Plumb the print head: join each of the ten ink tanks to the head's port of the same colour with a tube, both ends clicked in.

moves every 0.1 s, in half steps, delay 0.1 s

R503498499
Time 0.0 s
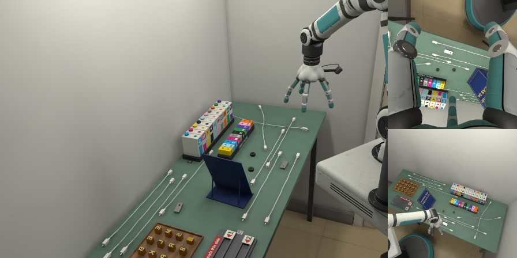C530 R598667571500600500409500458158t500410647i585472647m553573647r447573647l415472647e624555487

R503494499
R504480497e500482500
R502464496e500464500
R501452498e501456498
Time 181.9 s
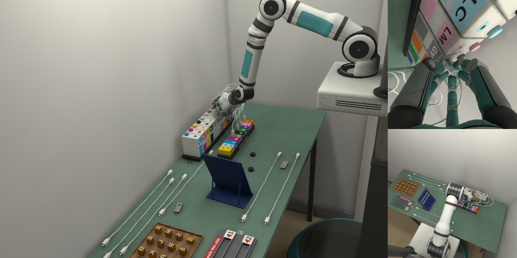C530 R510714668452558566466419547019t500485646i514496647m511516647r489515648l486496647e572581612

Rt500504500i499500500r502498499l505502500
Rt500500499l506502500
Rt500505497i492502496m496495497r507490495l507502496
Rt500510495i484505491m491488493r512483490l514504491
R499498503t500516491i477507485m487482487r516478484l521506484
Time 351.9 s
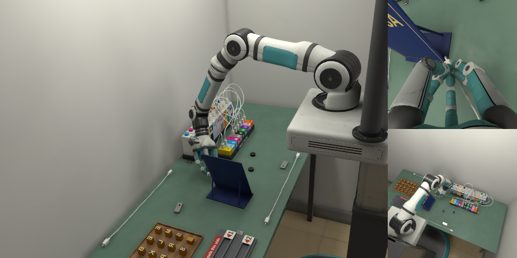C530 R491736565507578437490563577005t500489641i512495649m508506643r491506643l488495649e533604569

hold
hold
R503498501
hold
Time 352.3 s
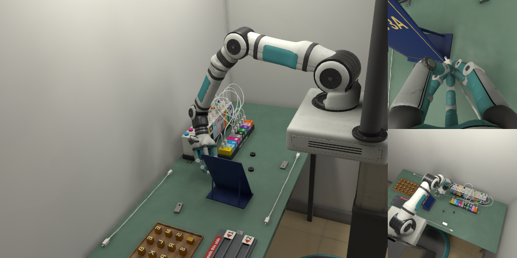C530 R491735565508577437491564577005t500489641i512495649m508506643r491506643l488495649e533603569

hold
R503500501
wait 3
R503468501503500501500
R504438505506498504500
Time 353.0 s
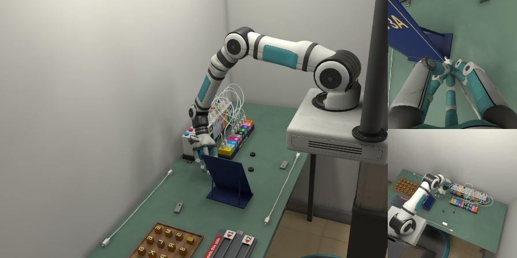C530 R491734566508577437491563577005t500489641i512495649m508506643r491506643l488495649e534603569

R504422505515494508500
R504422505524492513500
R504426505528490518500
R506432504528490518500
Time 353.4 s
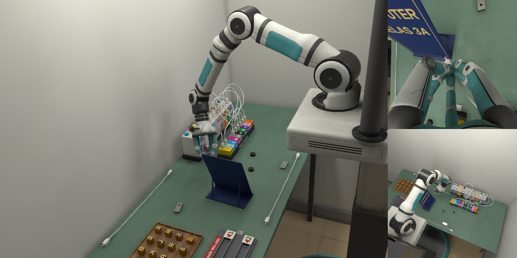C530 R492718567503586449482551584005t500489641i512495649m508506643r491506643l488495649e537584565

R505436506528490518500
R506438508528490518500
R507442510527490516500
R508444512527490516500
